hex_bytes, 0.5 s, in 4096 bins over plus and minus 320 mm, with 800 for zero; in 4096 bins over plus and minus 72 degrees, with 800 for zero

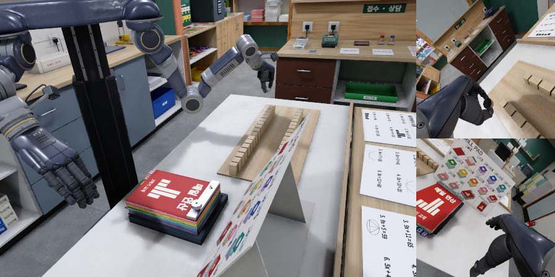R -304 361 473, 0 100 -1, 90 0 -43, 96, tips 15 -12 123, 21 106 124, 4 106 125, -13 107 122, -28 104 102. L 228 434 1200, 6 100 3, -66 6 -75, 9, tips 15 -29 124, 15 -64 126, 7 -43 65, -10 -41 57, -21 -40 53. Base. Camera 562, -3 48 87, 100 6 0

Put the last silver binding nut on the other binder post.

7FD800801800800800000800800800800800800800800800800800800800800800980B7B774846838BDEFFF8008008008008008008007F97F67FB7F77F87FE7FB7F4800800800
